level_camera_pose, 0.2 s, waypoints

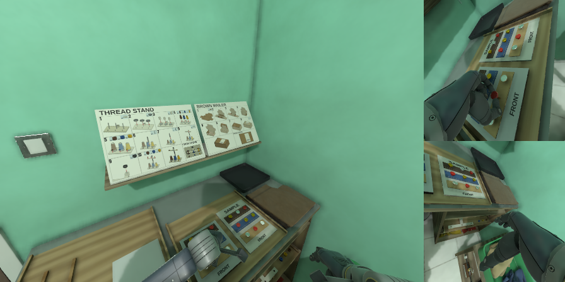R 328 529 255, 3 100 5, 21 -6 98, 96, tips 15 -12 123, 21 106 124, 4 106 125, -13 107 122, -28 104 102. L 16 599 363, 0 100 0, -19 0 -98, 6, tips 18 -32 106, 18 -61 108, 7 -44 66, -10 -42 58, -22 -40 53. Base. Camera 636, 0 34 94, 100 0 0
R582632314503600505521494598096t500500500i500500500m500500500r500500500l500500500 L504650341500600500481500402006t500500500i500500500m500500500r500500500l500500500 B500500500

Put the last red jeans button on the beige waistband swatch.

L504652341500600500481500402003t500498499i501504498 B499501500
